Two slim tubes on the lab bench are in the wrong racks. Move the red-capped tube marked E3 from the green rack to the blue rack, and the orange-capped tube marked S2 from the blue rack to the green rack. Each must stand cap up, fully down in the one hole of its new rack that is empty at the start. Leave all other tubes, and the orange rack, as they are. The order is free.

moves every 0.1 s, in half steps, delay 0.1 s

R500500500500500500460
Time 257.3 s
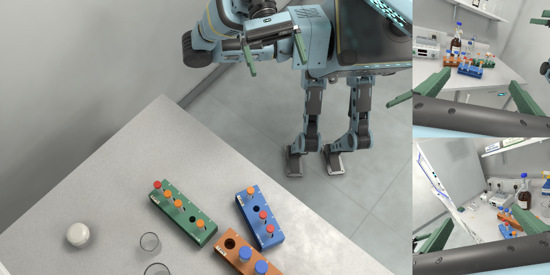C561 R536684396521518404402509481110e484739459 L618729383408510462462494592110e712788405

R499508494500500500460
R496522485500500500460
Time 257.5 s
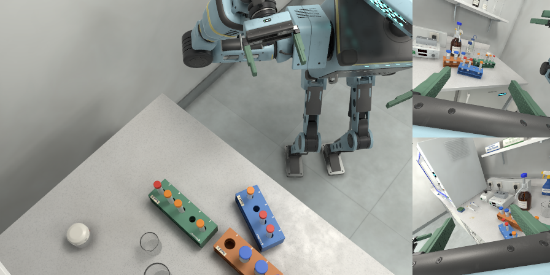C561 R536684396521518404402509481106e484739459 L618729383408510462462494592110e712788405

R492542473504504501460
R486562459509510501460
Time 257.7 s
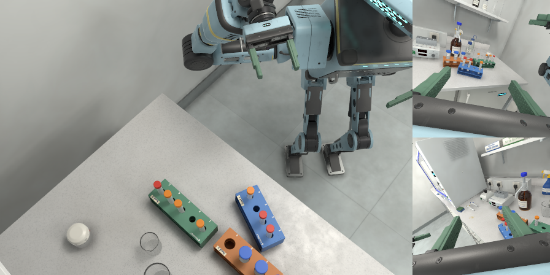C561 R536686395521518404402509481077e484741458 L619729383408510462462494592110e712788405

R485574451511516502468
R483580447513518502500
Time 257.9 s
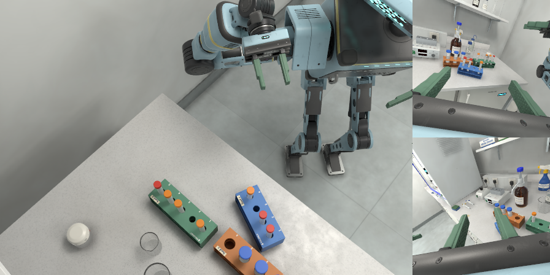C561 R534695389516522404401509486041e484745456 L618729383408510462462494592110e712788405

R481584446518520502500
R480586448518522502500
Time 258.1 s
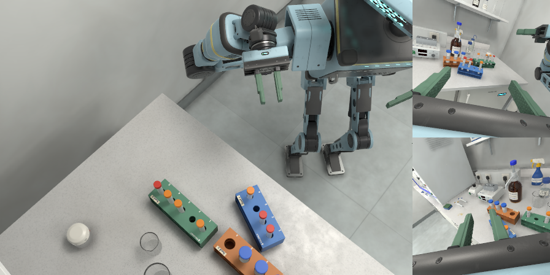C561 R532704383509528404401509494031e484750455 L618729383408510462462494592110e712788405

R482586449517520504500
R480584450517520504500
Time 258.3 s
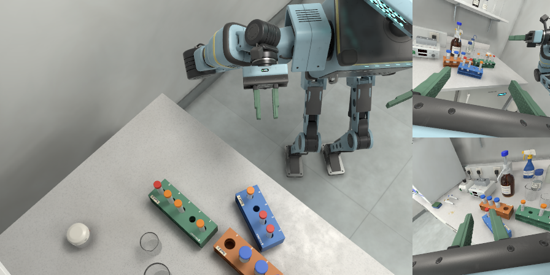C561 R530711378502533406400508501031e485752455 L618729383408510462462494592110e712788405

R480584450515522503500
R480584450516522501500
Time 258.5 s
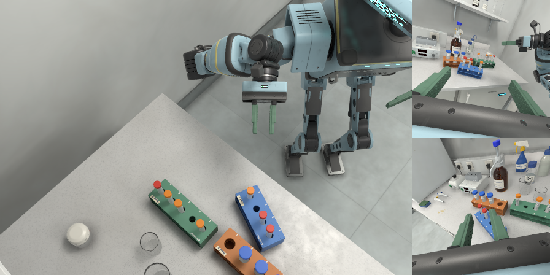C561 R528721372495539408401507509031e485753455 L618729383408510462462494592110e712788405

R482586452518520502500
R481586453517520504500
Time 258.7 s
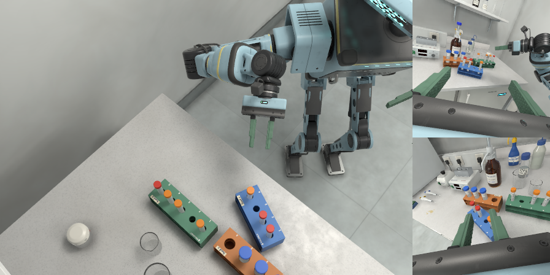C561 R525732365485546412402505519031e484751455 L618729383408510462462494592110e712788405

R481582456513518502500
R482576459512514501500
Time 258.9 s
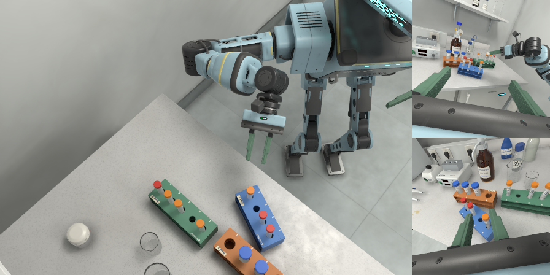C561 R524740361479550416403502525031e484745456 L618729383408510462462494592110e712788405

R486564467509510501500
R493544478
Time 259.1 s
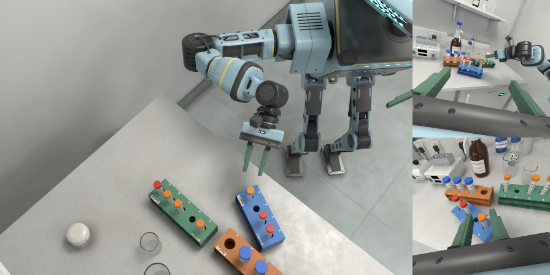C561 R521750356474554420405500532031e484738455 L618729383408510462462494592110e712788405

R496524488
hold
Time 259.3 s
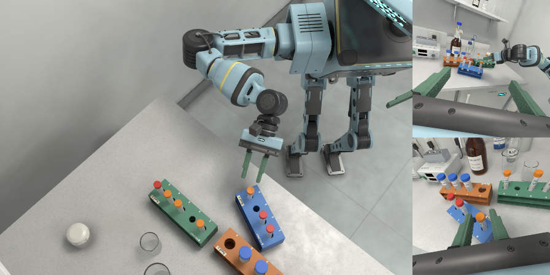C561 R521754354472554421405500533031e485734454 L619729383408510462462494592110e712788405

hold
hold
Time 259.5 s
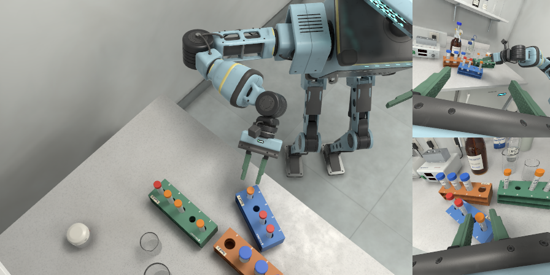C561 R521755353473554421405500533031e485734454 L618729383408510462462494592110e712788405

hold
R503510488
R506522477
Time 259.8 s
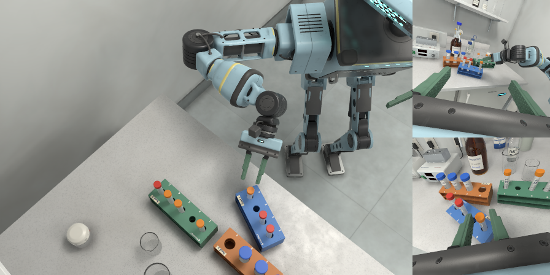C561 R521755353473554421405500532031e485734454 L618729383408510462462494592110e712788405

R502528475
R496530481
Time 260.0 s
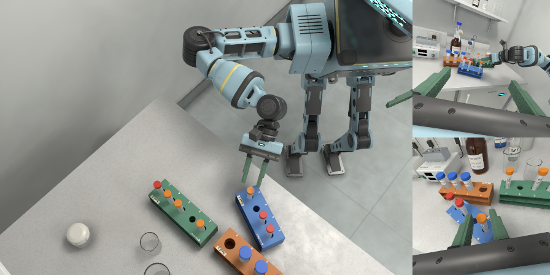C561 R521756352473554421405500532031e486729453 L618729383408510462462494592110e712788405

R494530484
R495526487
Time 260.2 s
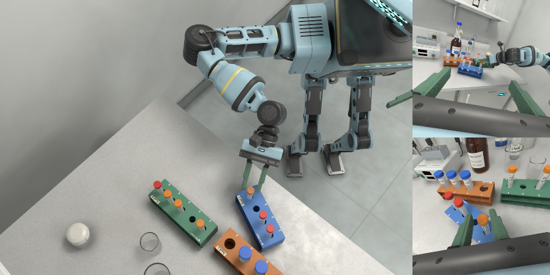C561 R521760349473554421405500532031e486726451 L619729383408510462462494592110e712788405

R498516492
hold
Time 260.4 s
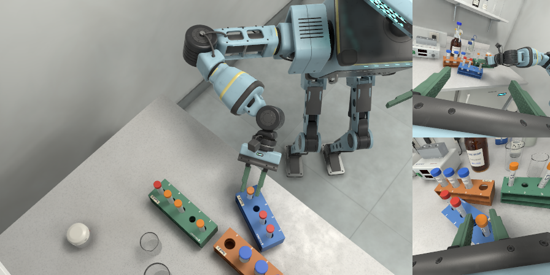C561 R520763347473554421405500532031e487726450 L618729383408510462462494592110e712788405

hold
hold
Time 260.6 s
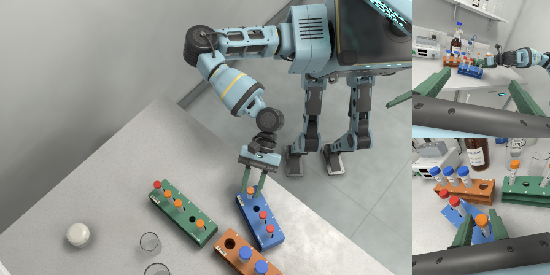C561 R521764347473554421405500532031e487725450 L618729383408510462462494592110e712788405

R500500500500500500487
hold
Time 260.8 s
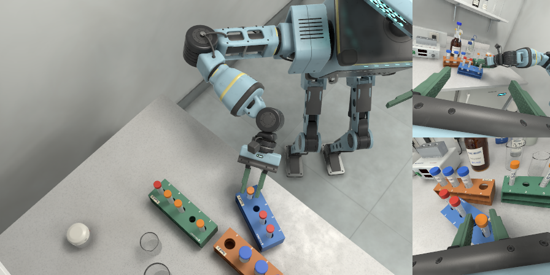C561 R520764347473554421405500532031e487725450 L618729383408510462462494592110e712788405

hold
hold
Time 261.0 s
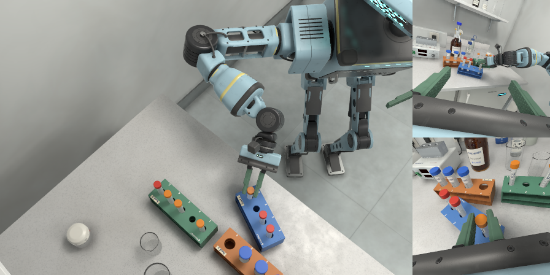C561 R521764347473554421405500532021e487725450 L618729383408510462462494592110e712788405

R500490500
R500470500500500500495
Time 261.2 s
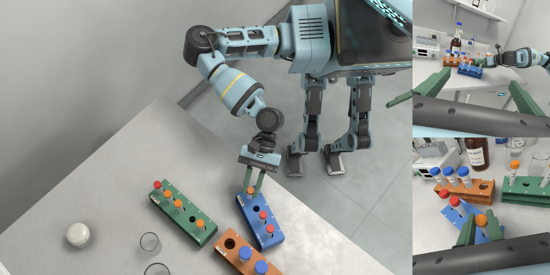C561 R520764347473554421405500532021e487725450 L618729383408510462462494592110e712788405

R500450500
R500434500
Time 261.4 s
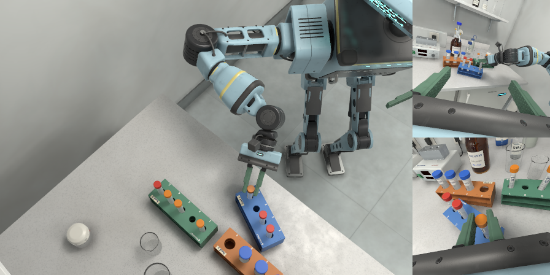C561 R520759347473554421405500532021e487725450 L618729383408510462462494592110e712788405

R497418498500502500500
R491406496500506500500
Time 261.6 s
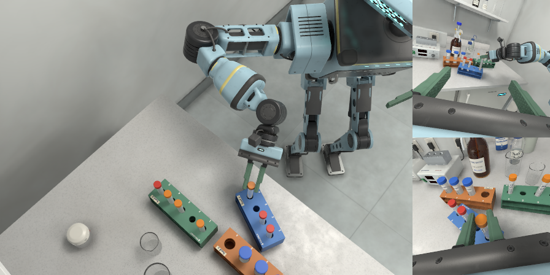C561 R520752347473554421405500533021e487722451 L618729383408510462462494592110e712788405

R472404491499512502500
R451410484496518502500e516458498
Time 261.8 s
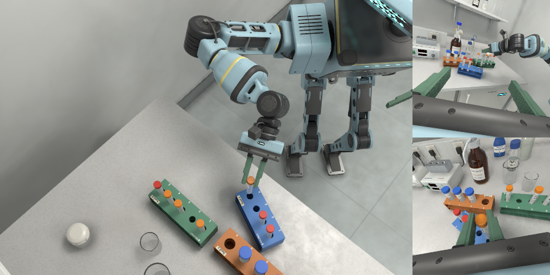C561 R519741346470554421406500535021e489717451 L618729383408510462462494592110e712788405

R426428477496524502500e513468495
R408454472496526502500e508482491
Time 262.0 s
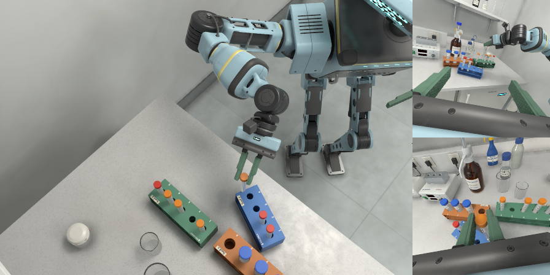C561 R513731344464553423409500542021e490712451 L619729383408510462462494592110e712788405

R399478470496524502500
R399498470496524502500
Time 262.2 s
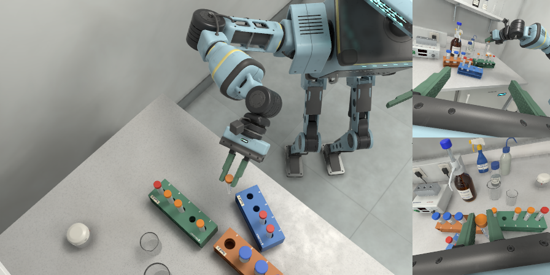C561 R502727341456552426414500551021e491710450 L619729383408510462462494592110e712788405

R418510476496518502500
R442512482497510501500
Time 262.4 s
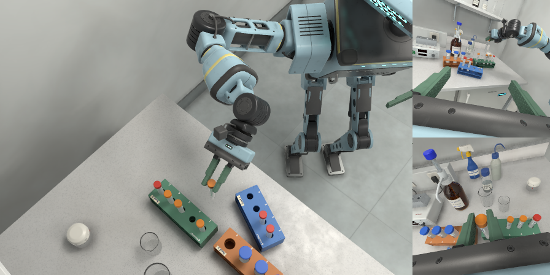C561 R491727338450551430419500558021e492710449 L618729383408510462462494592110e712788405

R468510490
R488506497
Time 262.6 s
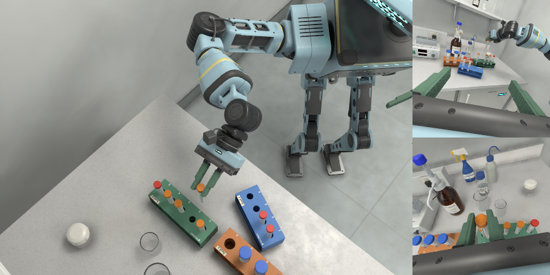C561 R486729336448550431420501560021e492710448 L618729383408510462462494592110e712788405

R498502499
hold
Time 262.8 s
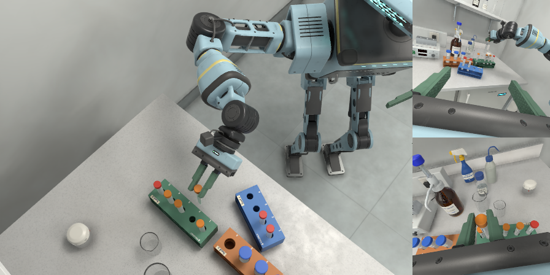C561 R485729336448550431420501560021e492711448 L618729383408510462462494592110e712788405

hold
hold
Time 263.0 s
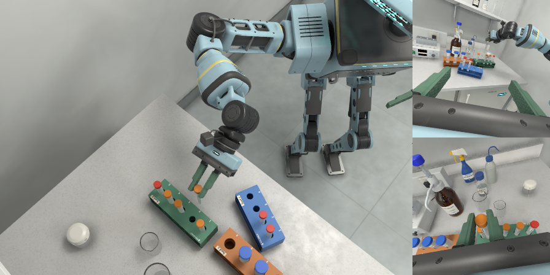C561 R485729336448550431420501560021e492711448 L618729383408510462462494592110e712788405

R490508493
R480520487
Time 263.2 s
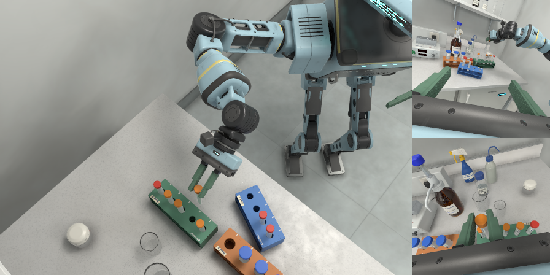C561 R485729336448550430420501560021e492711448 L618729383408510462462494592110e712788405

R472540481
R469558479
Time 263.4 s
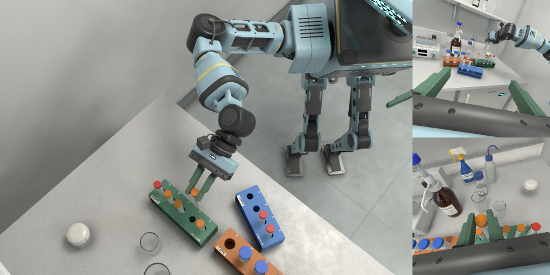C561 R482732334448550431420501560021e492711447 L618729383408510462462494592110e712788405

R474570485
R486570493
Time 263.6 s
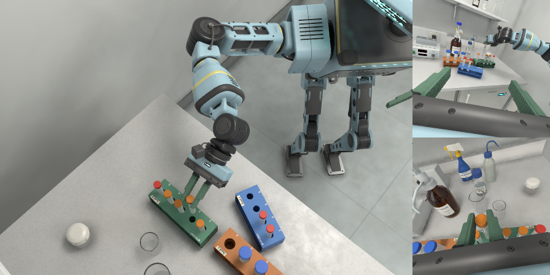C561 R479739331448550431420501560021e491713445 L618729383408510462462494592110e712788405

R495558497
R500544500
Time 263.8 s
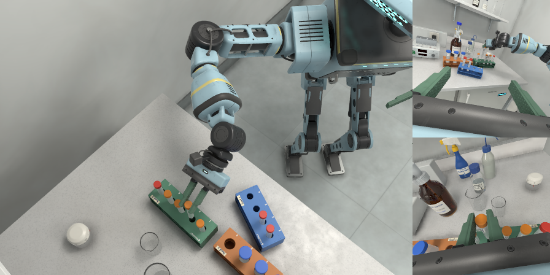C561 R478747331448550431420501560021e490716445 L618729383408510462462494592110e712788405

R502540501
R500540500
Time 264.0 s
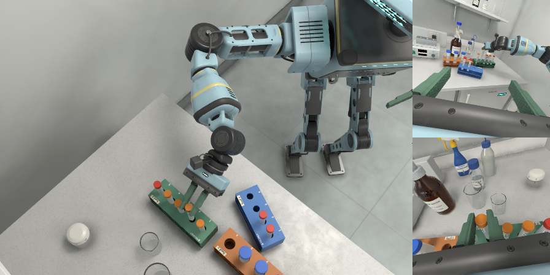C561 R478751331448550431420501560021e490718444 L618729383408510462462494592110e712788405

R500542500
R499544502
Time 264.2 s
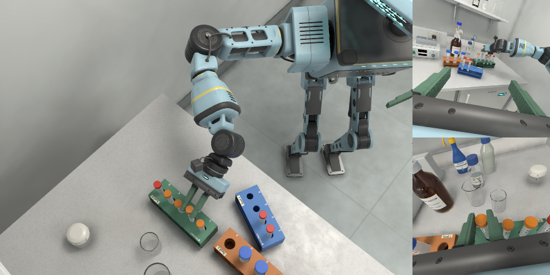C561 R478755331448550430420501560021e490719444 L618729383408510462462494592110e712788405

R499538502
R502532501
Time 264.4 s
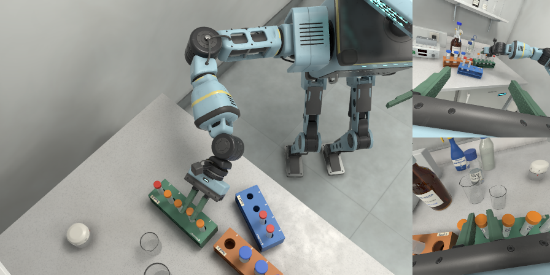C561 R477761331448550431420501560021e489721444 L618729383408510462462494592110e712788405

R502518501
hold
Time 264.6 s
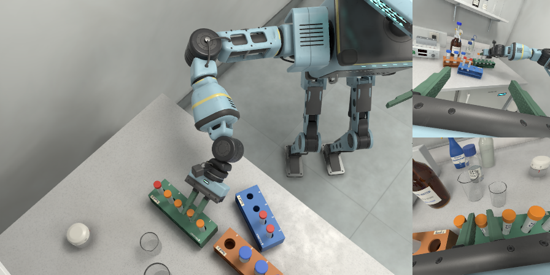C561 R478763331448550431420501560021e489722443 L618729383408510462462494592110e712788405

hold
R498504499
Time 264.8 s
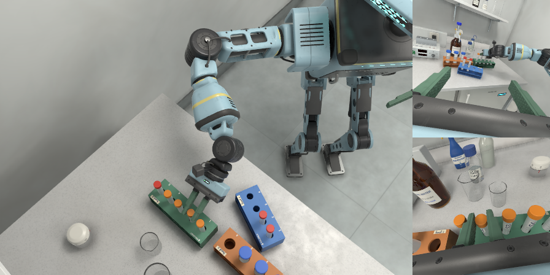C561 R478763331448550430420501560021e489722443 L619729383408510462462494592110e712788405

R498504499502500501510
R498504499502500501505
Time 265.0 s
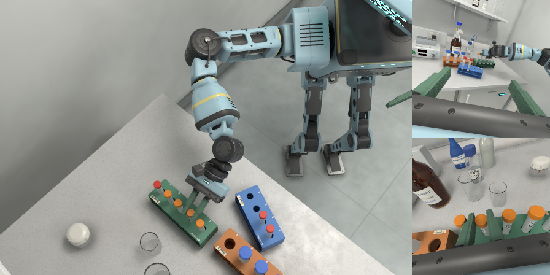C561 R478763331448550430420501560021e489722443 L619729383408510462462494592110e712788405

hold
R500498500
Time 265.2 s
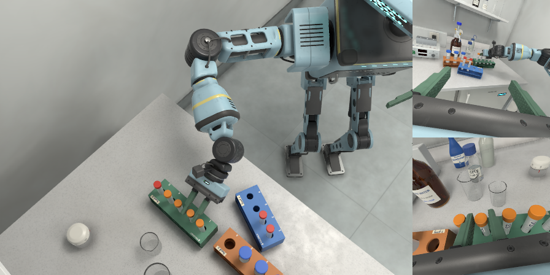C561 R478764331448550431420500560026e489722443 L618729383408510462462494592110e712788405

R502496501
R502482501
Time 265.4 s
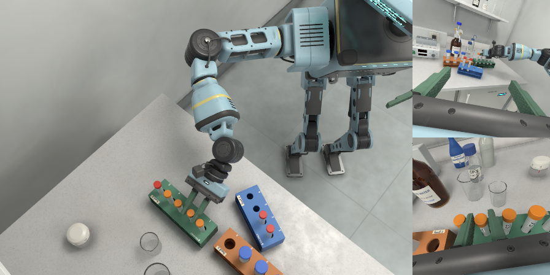C561 R478764331448550431420500560026e489722443 L618729383408510462462494592110e712788405

R499466502498500499500
R496452507
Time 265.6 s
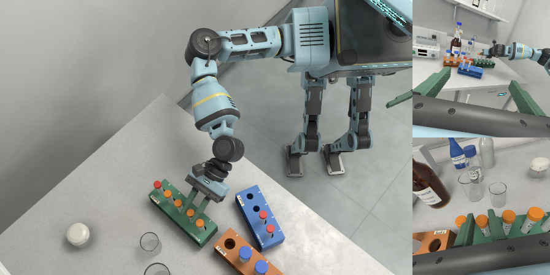C561 R478761331448550431420500560026e489722443 L618729383408510462462494592110e712788405

R489448517500502500500
R473454537503506499500
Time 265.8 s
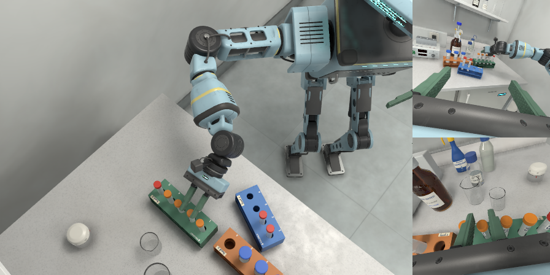C561 R477757332448550430420501560026e489721445 L618729383408510462462494592110e712788405

R455468559504508498500
R447484571504508498500
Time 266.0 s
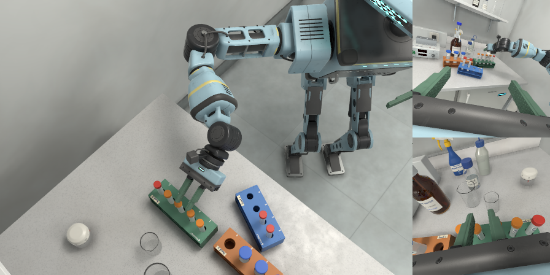C561 R473751337446551432422500562026e487723449 L619729383408510462462494592110e712788405

R446498569504508498500e485646536
R446510565504508498500e500634522
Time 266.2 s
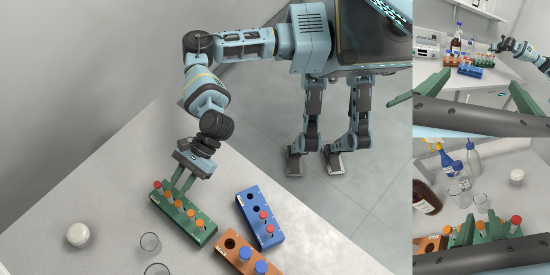C561 R467749345445552434423501564026e484735454 L618729383408510462462494592110e712788405

R445520559506508499500e509604516
R457520538503506499500
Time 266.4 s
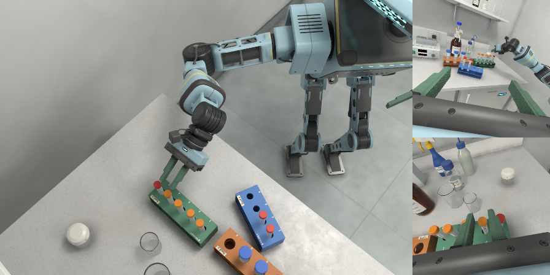C561 R462751352444554437425500566026e484751457 L618729383408510462462494592110e712788405

R473522518
R487514505
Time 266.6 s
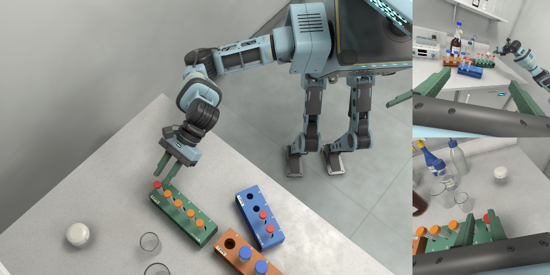C561 R457753355444555438426500567026e485759458 L618729383408510462462494592110e712788405

hold
hold
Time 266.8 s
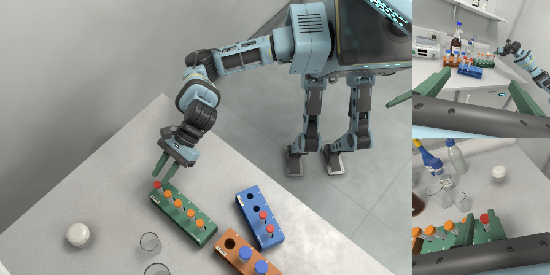C561 R456755356444555438426500567026e486761458 L618729383408510462462494592110e712788405

hold
R494512498500502500505
R488524497
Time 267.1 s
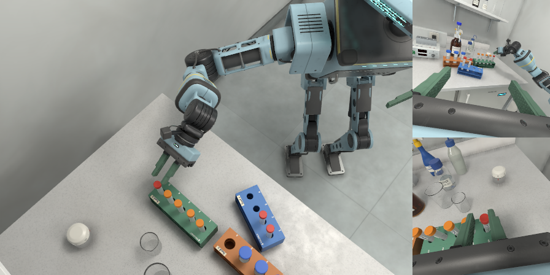C561 R456754356443554438426500568026e486761458 L618729383408510462462494592110e712788405

R487530494
R490530490
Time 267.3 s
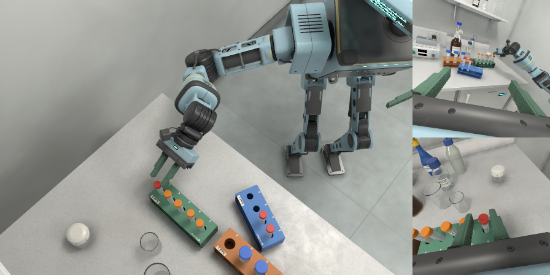C561 R455757355443554439427500568031e486762459 L619729383408510462462494592110e712788405

R491528489
R491522492
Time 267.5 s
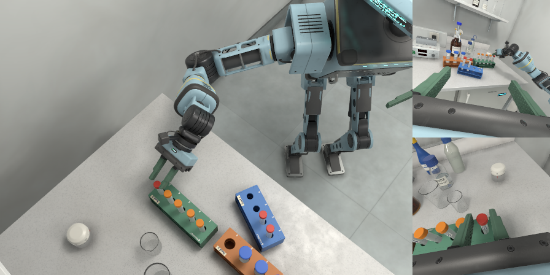C561 R454760354443555439427500568031e486763459 L618729383408510462462494592110e712788405

R496512495
R498504499
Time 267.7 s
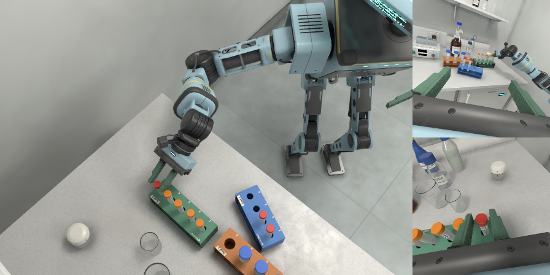C561 R453763353443554439427500568031e486763459 L618729383408510462462494592110e712788405

hold
R500500500
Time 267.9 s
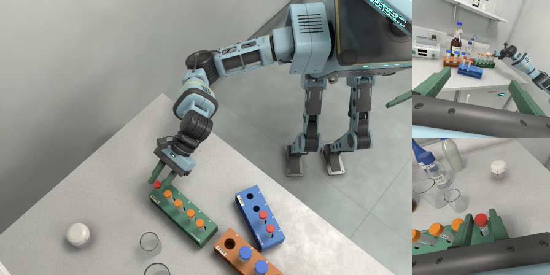C561 R453763353443554439427500568031e486763459 L618729383408510462462494592110e712788405

R500500500500500500487
hold
R500500500
